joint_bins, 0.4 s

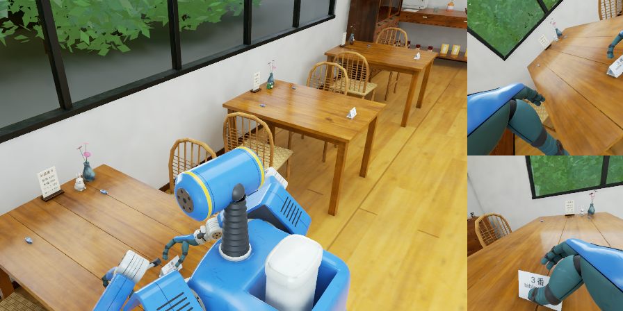R joints 47 70 -93 93 -120 -16 -107, 538 -223 58, 2 75 -66, 100 0 3, 53, tips 15 13 124, 22 80 126, 4 81 125. L joints 34 39 -42 140 24 -109 67, 432 94 224, 0 0 -100, -100 0 0, 96, tips 15 12 123, 21 -106 124, 4 -106 125. Torso joints 594. Base. Camera -374 587 1235, 52 -70 -49, -80 -59 0

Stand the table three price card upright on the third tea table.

70 142 233 173 111 228 101 255 128 110 127 127 144 127 128 146 128 128 128 128 128 128 128 128 255 128 128 128 128 128 128 128 128 128 128 128 128 128
